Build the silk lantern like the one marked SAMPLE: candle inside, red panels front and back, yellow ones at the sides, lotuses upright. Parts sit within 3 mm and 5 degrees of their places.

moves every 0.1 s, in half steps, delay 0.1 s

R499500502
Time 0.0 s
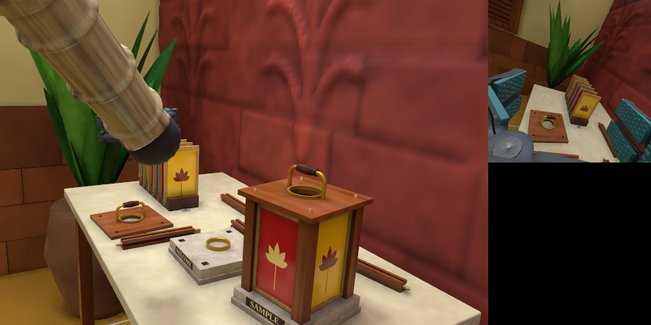C514 R446534465465507593593491536112e436459319

R499494502
R499478502e498480499
R498462499e498464499
R497458501e500458500
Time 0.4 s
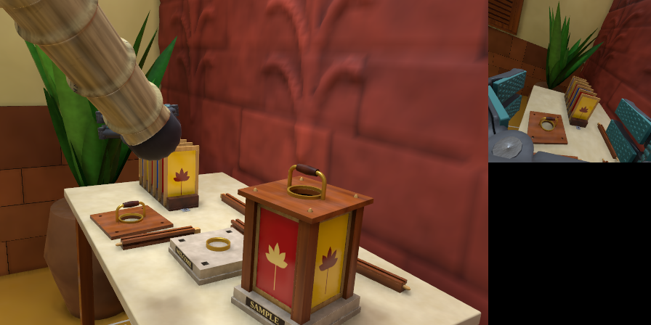C514 R446531465465507593593491536112e436458318

R499464502e502462501
R499474502e503472502
R500490500
hold
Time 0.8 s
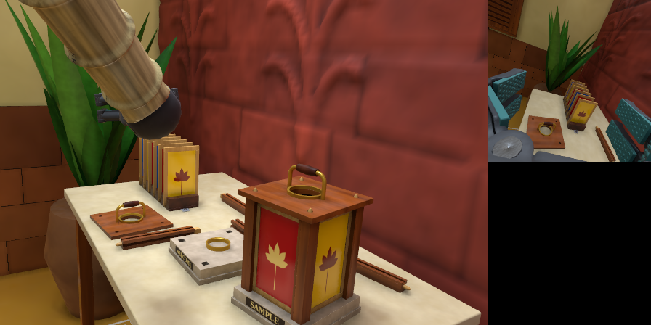C514 R445524465465507593593491536112e436450319

hold
hold
hold
B500500498
B500500490
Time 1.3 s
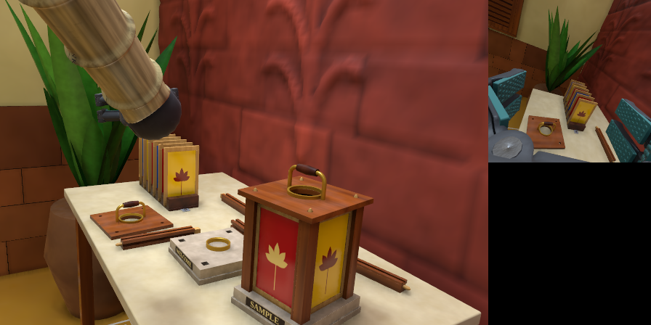C514 R446524465465507593593491536112e436449318

B500500477
B500500464
R498498496 B500500452
R499498497 B500500442
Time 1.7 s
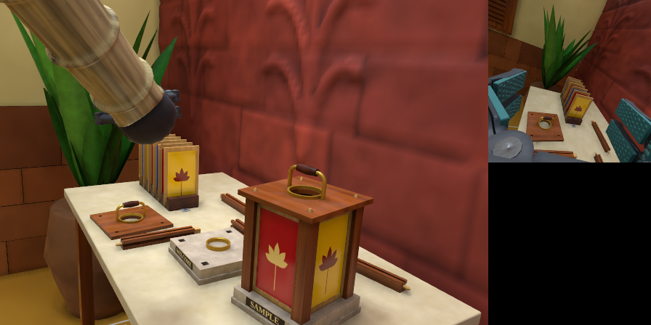C514 R448525455471507595595491530112e429449309

B500500434
R498500499 B500500429
B500500427
B500500427
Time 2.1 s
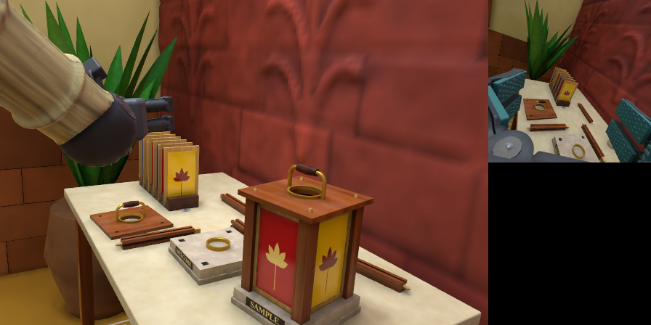C514 R452525422490507599599491511112e405449283

B500500429
B500500434
B500500442
B500500453
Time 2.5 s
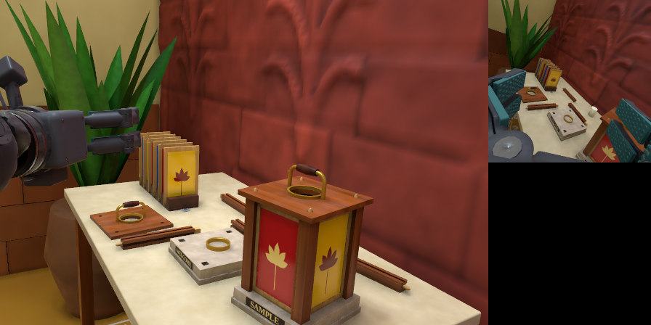C514 R449525386511507599599491489112e373450261

B500500465
R501500506 B500500477
hold
R503500507 B508500498
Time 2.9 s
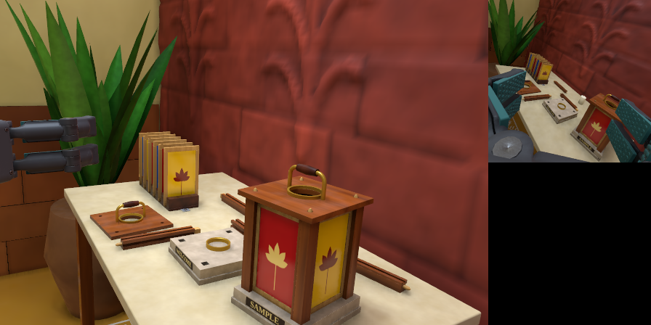C514 R445524368523507597597491478112e355450252

B521500501
R508502502 B534500500
B545500500
B553500500
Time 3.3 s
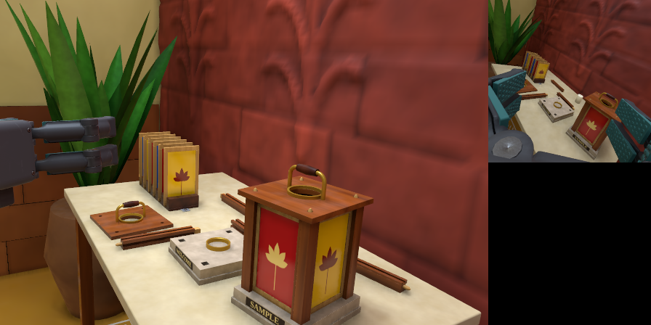C514 R453524369523507597597491478112e363450252

B558500500
B558500500
B554500500
B546500500
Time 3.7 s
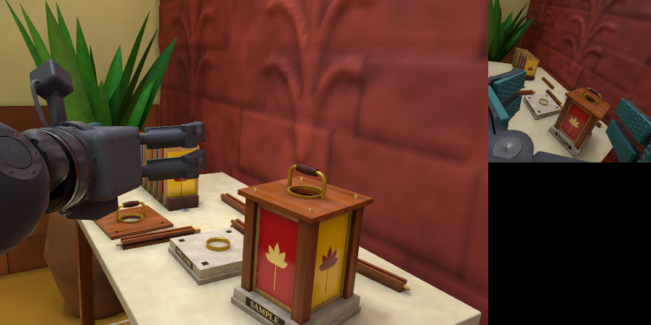C514 R478524368523507597597491478112e387449253

B535500500
B521500500
B508500503
B501500511
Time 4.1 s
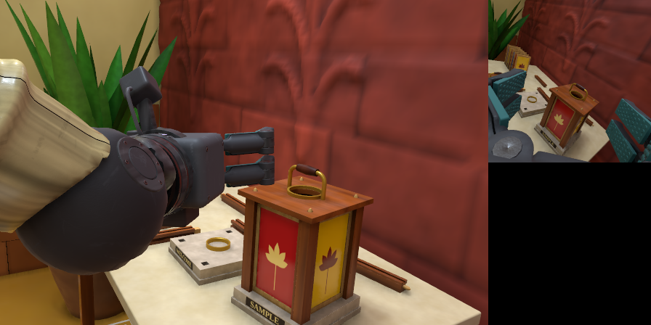C514 R494525368523507597597491478112e403449253

B500500524
B500500538
R506504506 B499500551
B499500560
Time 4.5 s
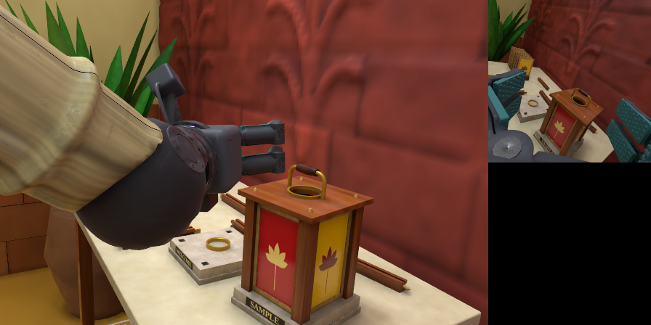C514 R496524379516507598598491484112e415449258

R497496505 B499500567
B499500572
B500500573
B500500572
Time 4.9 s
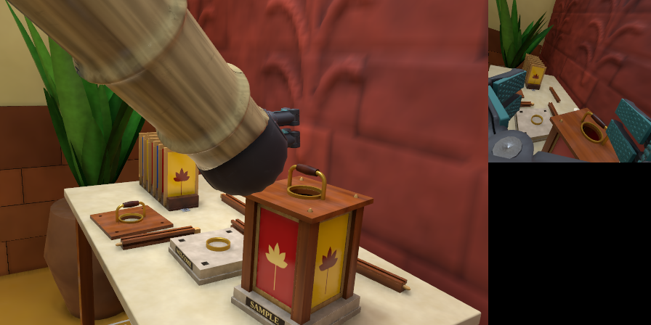C514 R501524412496507600600491504112e445449277

R499500502 B500500566
B500500558
R498498499 B500500549
B500500537
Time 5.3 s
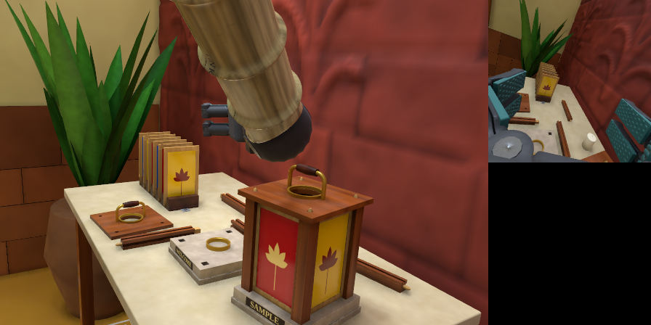C514 R498525446476507597597491524112e471449302

R499500497 B500500523
hold
R499498494
hold
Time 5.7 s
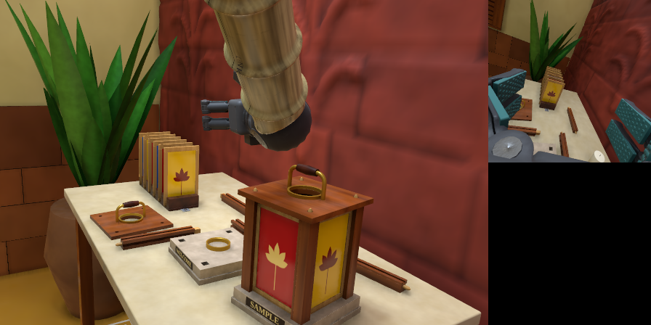C514 R496525458469507595594491532112e480450312

hold
hold
R509506515493506500500
R521512527485510502464
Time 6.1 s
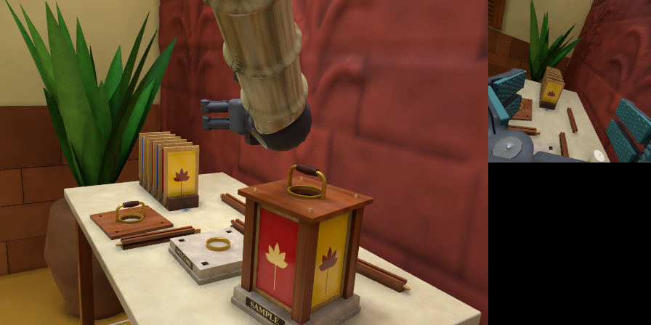C514 R496524457469507595595491531112e479450312

R531518540479516504500
R539526552474522505500
R539532555471524506500
R541534556470526507500
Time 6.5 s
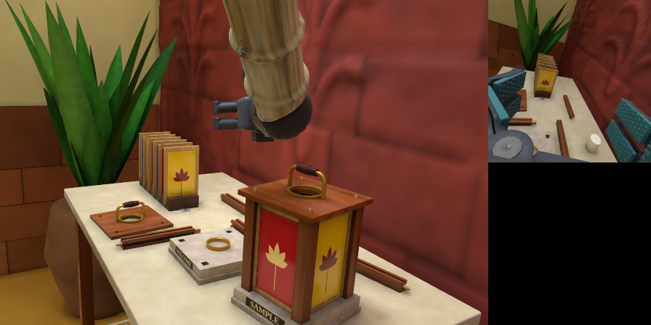C514 R503529465480520596598498521112e482444320

R540536553471526508500
R539538555473526509500
R538542554473528509500
R536544553474528508500
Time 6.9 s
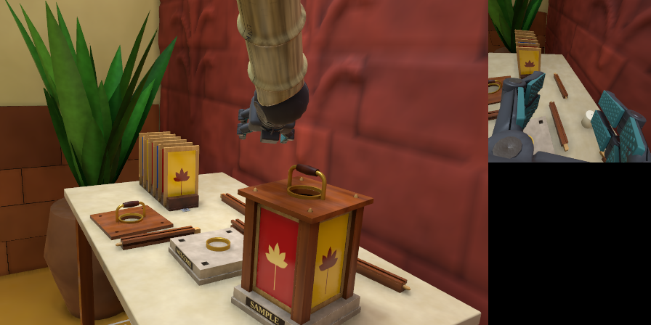C514 R512537477495539592600507503076e486439335

R529540544479526508500
R523534535484522507500
R522532530485522505500e538616472
R527536528484524507500e537610490
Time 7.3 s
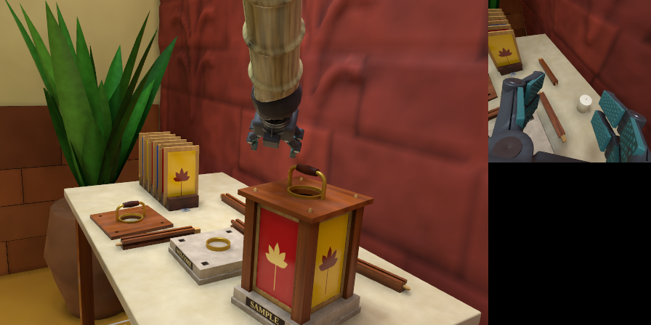C514 R518546488508554584598512483076e493449341

R532538536484528507500e533586518
R531544545482530506500e533568546
R530550547483534504500e532558559
R531554545486536503500
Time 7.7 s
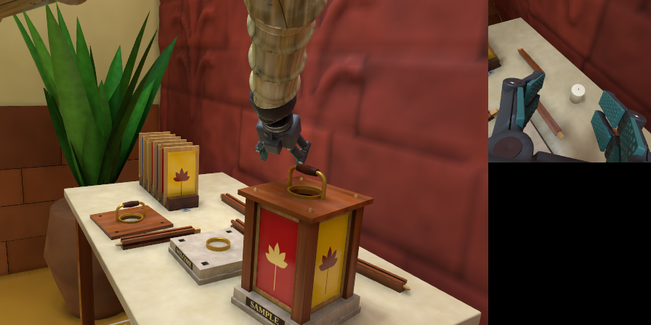C514 R524555496520565573592513463076e501466345

R529556544486536503500
R527558547486536503500
R525558548487538502500
R523558547491538499500
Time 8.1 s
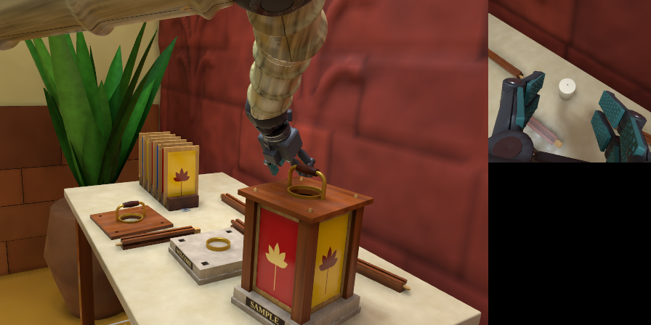C514 R531567505535573558578511439076e506475362

R520558543492538498500
R520560540492538498500
R519560542492538498500
R515556537493536496500
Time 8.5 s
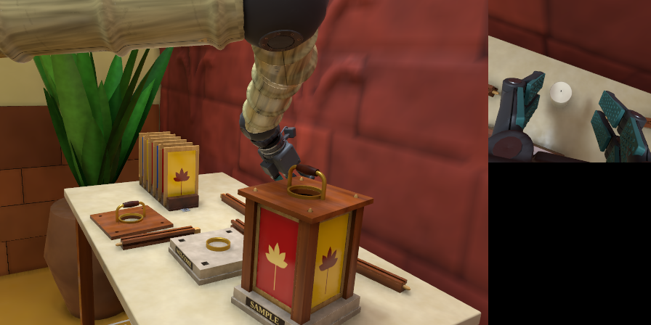C514 R536580515549577541558506419076e509483383

R511548532494534494500
R507534523496526495500
R505522515498516496500
R503510507499510497500
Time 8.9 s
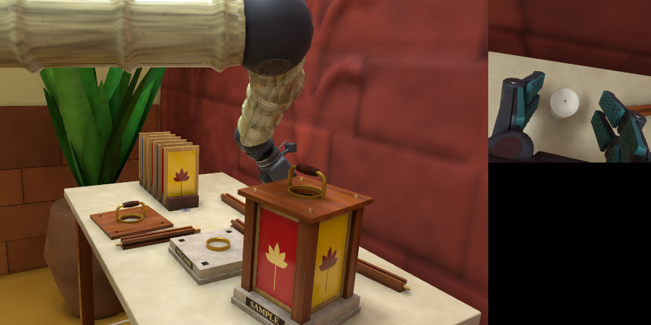C514 R539590522559577525537501407076e508490401

R498504503498504499500
hold
hold
R501504498
